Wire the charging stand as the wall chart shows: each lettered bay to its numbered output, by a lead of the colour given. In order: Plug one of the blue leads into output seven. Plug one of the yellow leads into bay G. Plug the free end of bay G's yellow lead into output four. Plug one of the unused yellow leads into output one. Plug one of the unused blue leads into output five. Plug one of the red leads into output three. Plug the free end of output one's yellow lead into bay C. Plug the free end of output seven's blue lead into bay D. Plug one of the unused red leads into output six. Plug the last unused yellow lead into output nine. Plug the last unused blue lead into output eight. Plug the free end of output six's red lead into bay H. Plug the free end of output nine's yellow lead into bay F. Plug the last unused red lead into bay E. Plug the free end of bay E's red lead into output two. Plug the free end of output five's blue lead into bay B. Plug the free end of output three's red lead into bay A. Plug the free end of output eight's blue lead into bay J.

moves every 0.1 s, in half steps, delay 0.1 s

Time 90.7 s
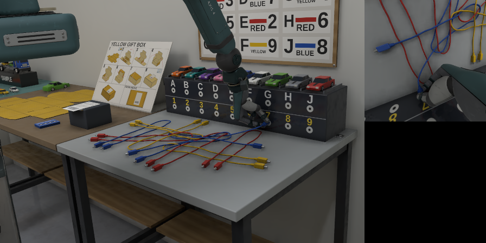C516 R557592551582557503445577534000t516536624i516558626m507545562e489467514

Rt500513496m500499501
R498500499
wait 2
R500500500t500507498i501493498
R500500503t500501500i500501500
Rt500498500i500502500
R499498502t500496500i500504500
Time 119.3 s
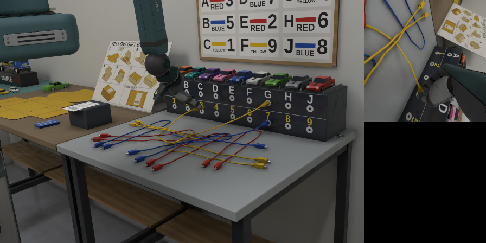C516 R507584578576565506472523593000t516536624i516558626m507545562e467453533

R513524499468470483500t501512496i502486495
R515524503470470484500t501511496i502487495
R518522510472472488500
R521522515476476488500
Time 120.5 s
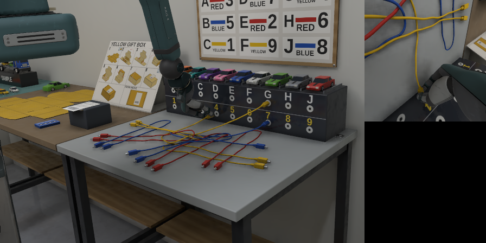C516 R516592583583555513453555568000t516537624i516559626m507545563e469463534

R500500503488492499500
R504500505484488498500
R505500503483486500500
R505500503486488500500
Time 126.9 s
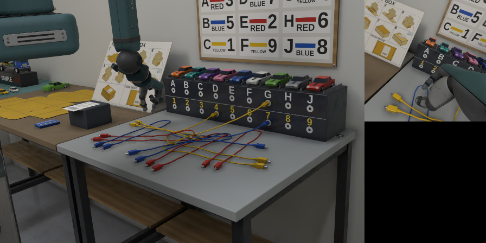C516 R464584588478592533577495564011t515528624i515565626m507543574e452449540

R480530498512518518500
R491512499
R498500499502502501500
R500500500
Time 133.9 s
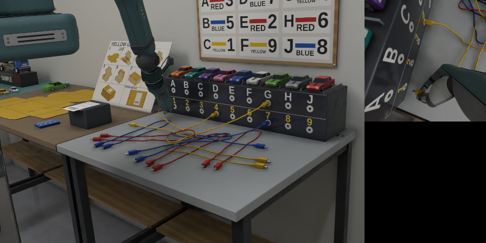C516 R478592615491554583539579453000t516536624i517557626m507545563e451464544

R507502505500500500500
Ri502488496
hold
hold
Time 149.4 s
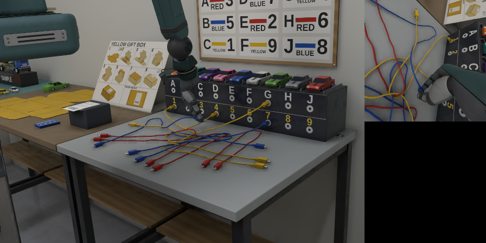C516 R508588560541585466483544588000t517538624i516560626m507545562e472449527

R533506509501456471500
R533508506499458470500
R531508507499458467500
R531508507499458467500
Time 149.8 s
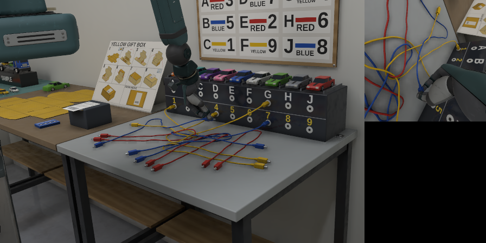C516 R516589563565574483465548580000t518538624i516560626m507545562e474452527

R532510510497460466500
R533510516497466469500t499511496i502487496
R532512520497472473500
R532514525497482483500
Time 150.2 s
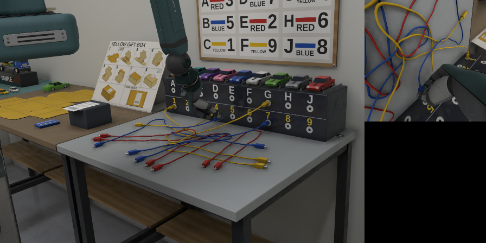C516 R523590566582557503457559568000t518538624i516560626m507545562e476457527

R527514524
R517508517t499511497
hold
hold
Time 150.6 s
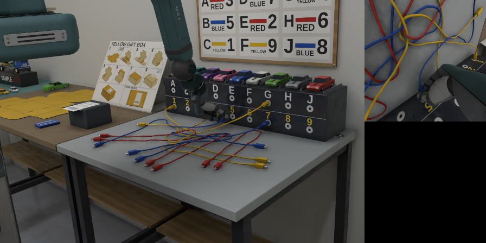C516 R529592571586551509456563564000t517539624i515560626m507545562e476463528

hold
hold
hold
hold
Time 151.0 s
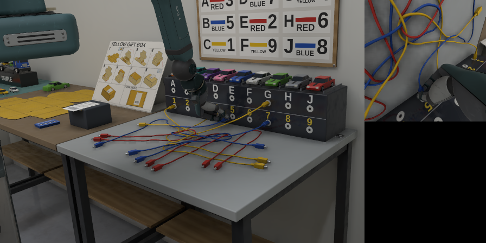C516 R529592571586551509456563564000t517539624i515560626m507545562e476463528

R503500500493494500500
R504500501486486500500
R506498502481482499500
R506498502483482500500
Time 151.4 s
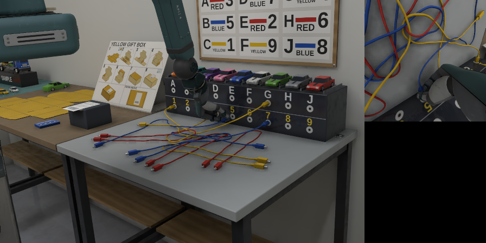C516 R529592571585551511453567557000t517539624i515560626m507545562e476462528

R507498505490490500500
R507500505
R507500507
R509500509
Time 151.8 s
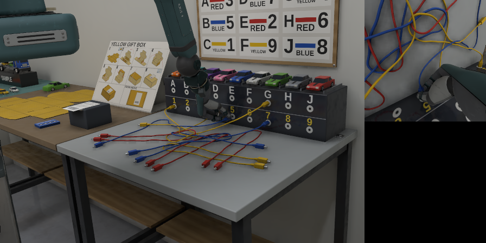C516 R530592572585552513449570550000t517539624i515560626m507545562e477462528

R507500507497498500500
R507498505
R507498505t498513495i502485495
Rt499515494i503482494
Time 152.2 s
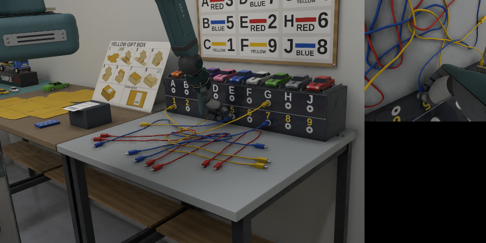C516 R531592573584552513449571548000t517539624i515560626m507545562e477463528

Rt499518493i504480492
Rt499519492i504477491
Rt499522490i504475489
Rt500524489i504473488
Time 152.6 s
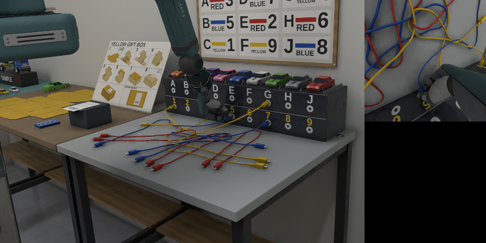C516 R532592573584552513449571548000t516539624i515560626m507545562e477463528

hold
Rt502529486i505468484
R502500504502502501500t502531484i505466482
R504500505503504500500i506465482
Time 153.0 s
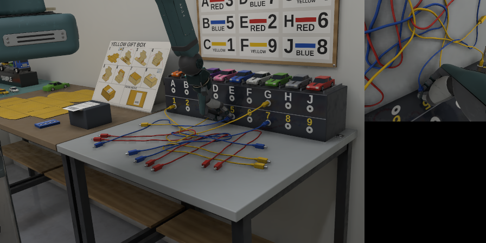C516 R532592573584552513449571548000t516540624i516560626m507545562e477463528

R507498507502502501500
R510496510
R514496512498498499500
R514496512498498499500
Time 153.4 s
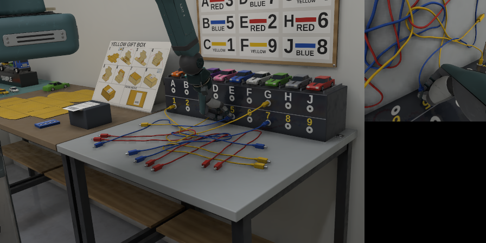C516 R532592574584553512449570549000t516540624i516560626m507545562e477463528

R515496510498498499500
R515496510
hold
hold
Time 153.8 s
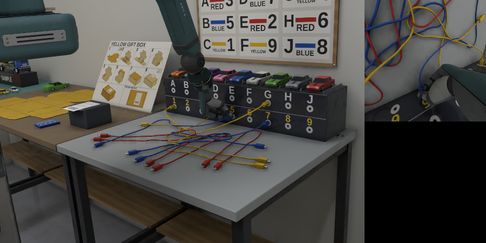C516 R533592574584554512448571547000t517540623i516560626m507545562e477464528

hold
R508496506
R507496505t501528486i507466483
R500500500500500500500t500526487i506468484
R497502498t500525488i506469485
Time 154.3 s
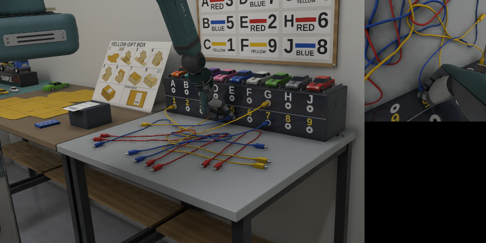C516 R533592575584554512448571547000t516540623i516560626m507545562e477464528

R497502498t500525489i506470486
Rt500521491i505474489
Rt499513495i503481493
Rt499510496i502486495
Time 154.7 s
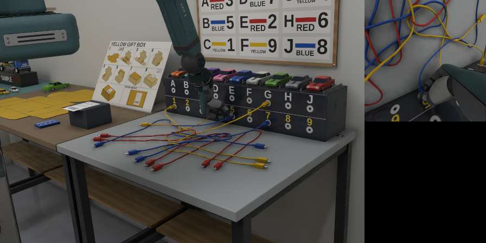C516 R533592574584554512448571547000t515539624i515560626m507545562e477464528

hold
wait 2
R500500500t500510497i502488496
R500500503t500505499i501494499
R502500504t500499500i500501500
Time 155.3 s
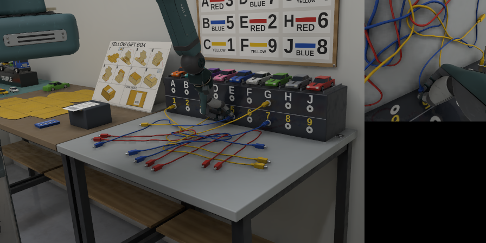C516 R533592575584554512448571547000t515538624i515560626m507545562e477464528

R499498502t500498500i500503500
R480488498500498500500t499496500i499505500
R454474492502498501500t500492500i500506500m500500502
R432464486508508506500i500503500m500499507
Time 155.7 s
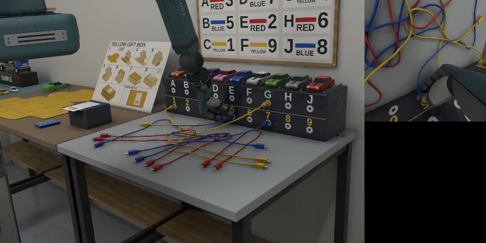C516 R530591574583554513447571547005t515535624i515564626m507545562e476463528

R419460480515524513500i500501499m500499505
R413460478521538522500m500499507
R412462480523544526500m499501504
R409466480524548529500i500499500
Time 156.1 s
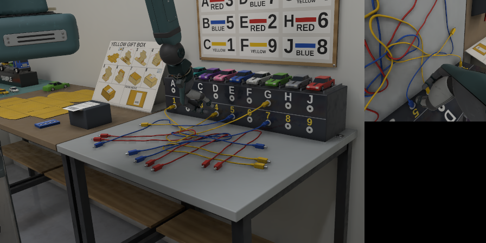C516 R513583570579562504451559564011t515529624i515566625m507544570e470450529

R407472483525548530500i500499500m500500502
R403478488524546532500m500500502
R401484491524546532500
R399488495523544533500m500500502
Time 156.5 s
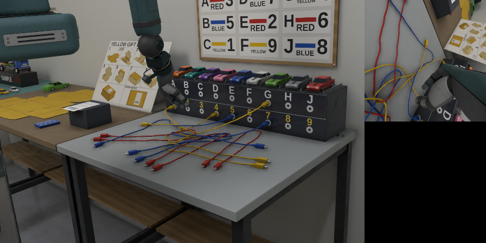C516 R496578567566575493464539585011t515529624i515566625m506544572e463440531

R395494497522544535500
R394498499522544535500m500499501
R394498499522544538500
R394502499521542539500
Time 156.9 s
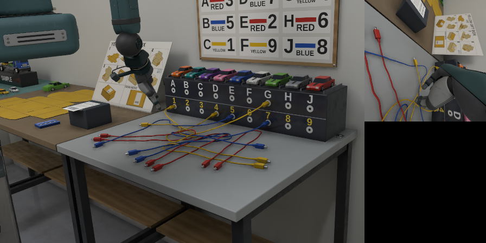C516 R471577565539591490489516598011t515528624i515565625m506544574e454436534

R395508497521542539500
R396520495518542540500
R400532493517540541500
R408548492514534536500
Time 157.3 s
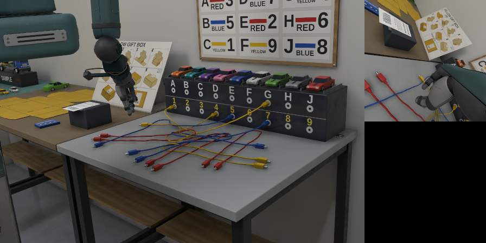C516 R449580565510599496517502599011t515528624i515565625m506543574e444437538

R423552492511526530500
R453536494506516519500
R480514498
hold
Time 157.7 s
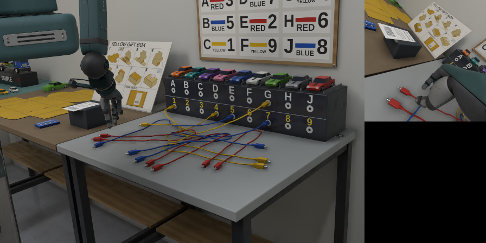C516 R436588563492600502533501595011t515528624i515565625m506543574e437448545

hold
R478514507500494500500t500501500
R460528511500488500500t500505499i500496499m500500499
R461536510500488500500t501500500i500501500m500500501
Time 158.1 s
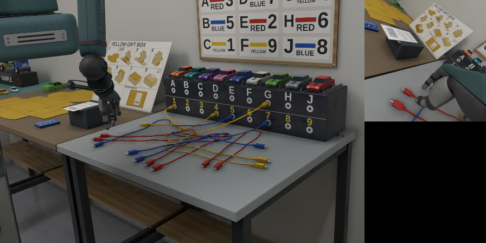C516 R433590564491600502530501595010t515529624i515565625m506543574e435450546

R475534507500492500500t500503499i500497499m500500499
R489532502t500498501i500501501m500500501
R496526499
R500514500
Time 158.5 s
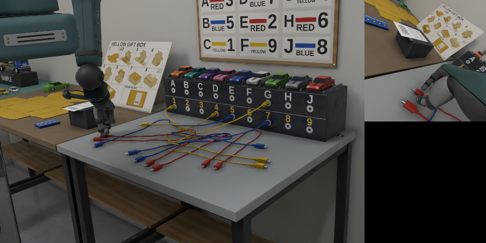C516 R429597565492600501525501597008t515530624i515564625m506543574e431457548

hold
R500506497500500500500
Ri499501500
hold
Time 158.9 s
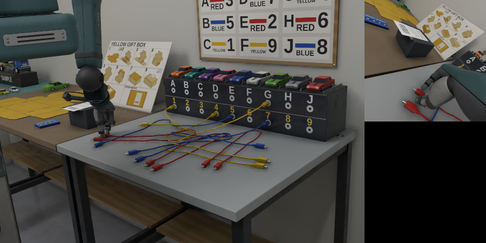C516 R429598566492600502525500597009t515529625i516564626m506543574e431458549

Rt500506500i500495500
hold
R501506498t501507500i501494500
Rt500507499i501492499
Rt500506499i501492499
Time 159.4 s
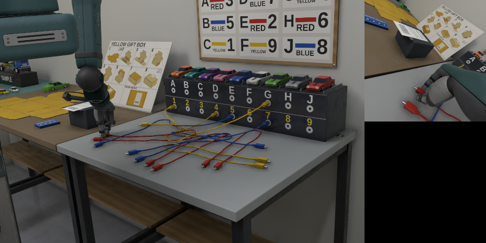C516 R429598566492600502525500597003t515535625i515562626m506543574e431458549

Rt500501499i501496499
Rt500504499i501492498m500500499
Rt501506498i502490497m500500497
R499506494499502502500
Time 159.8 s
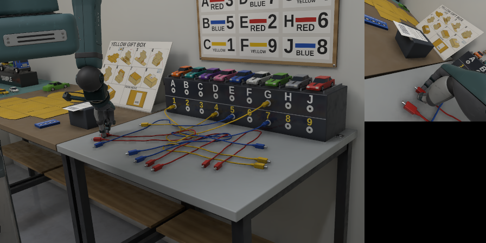C516 R429598566492600503525499597001t515537624i515561626m506543574e431458549

R502506494501518513500t501507498m500500497
R503508492507536525500m500500497
R505508493513544531500m500500497
R504508491514544532500m500500497
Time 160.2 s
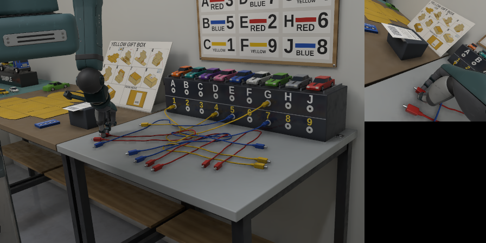C516 R429598566482598509541499591000t515537624i516560626m506544570e432460549

R504510491519544533500
R504510491521542532500m500500497
R504512491526540533500
R504512491530538533500
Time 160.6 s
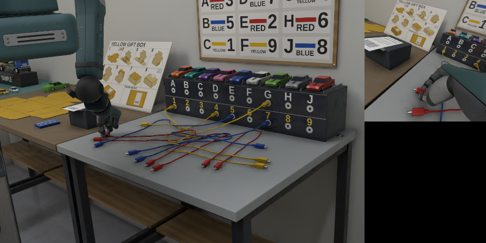C516 R429598565466589530566500575000t514539624i516560626m507544567e434466549

R503514492536534532500m500501498
R503514492535530530500
R502512494523518519500t499505498
R502508497
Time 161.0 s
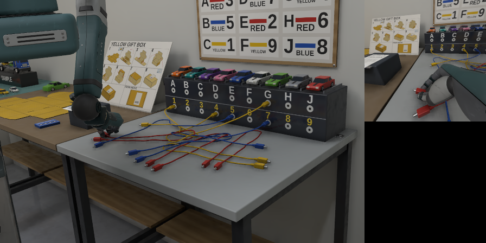C516 R429598565459571557581500559000t516538624i516560626m507545565e435480549

R501506498502502501500
hold
R501502498t499508498i501488496
R503488500t499516494i502480492m500500501
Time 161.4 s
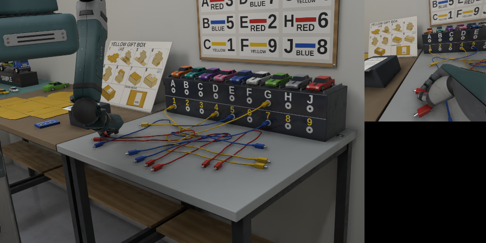C516 R429598565458569559582500558000t516538624i517560626m507545565e435483549

R504468501t500524490i504472488
R514448505500504500500t502525489i505473488m500500499
R523444509502506501500t504525489
R520462507m500500498
